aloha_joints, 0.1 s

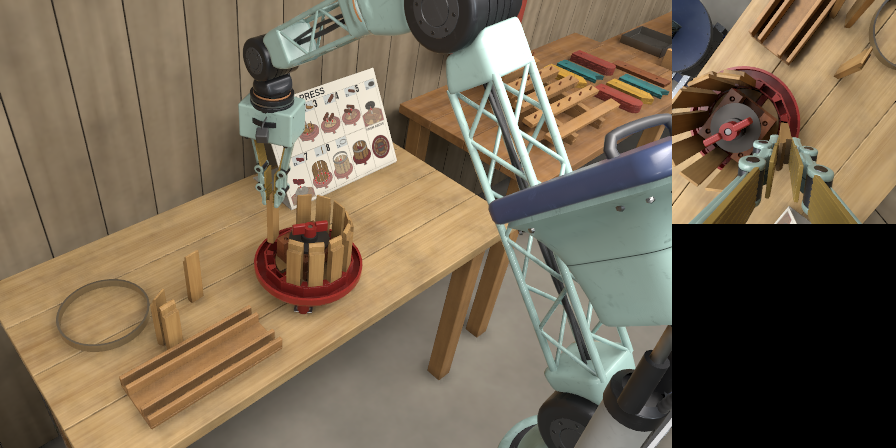R joints -2 33 92 0 55 -118, 832 27 238, -1 1 -100, 87 49 0, 15. Torso joints 23. Base. Camera -66 687 1096, 55 -53 -64, -66 -75 6
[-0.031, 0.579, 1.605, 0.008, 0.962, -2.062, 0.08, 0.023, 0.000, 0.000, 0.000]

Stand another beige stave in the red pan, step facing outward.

[-0.034, 0.584, 1.626, 0.000, 0.927, -2.056, 0.00, 0.023, 0.000, 0.000, 0.000]
